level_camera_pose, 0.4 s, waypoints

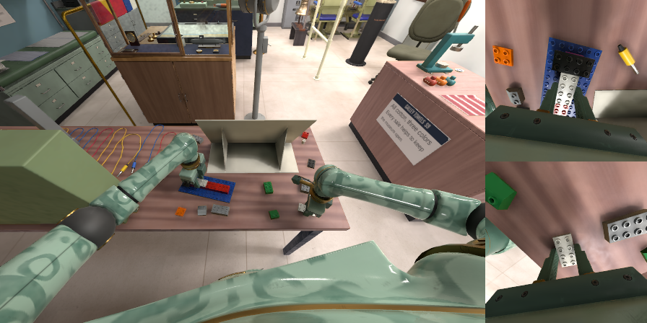R 249 601 239, -1 100 0, 39 0 92, 31. L -181 576 348, 0 100 0, 24 0 97, 31. Base. Camera 614, 0 79 62, 100 0 0
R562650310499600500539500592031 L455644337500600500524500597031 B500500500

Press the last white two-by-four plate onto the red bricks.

R562650310499600500539500592000 L455644337500600500524500597045
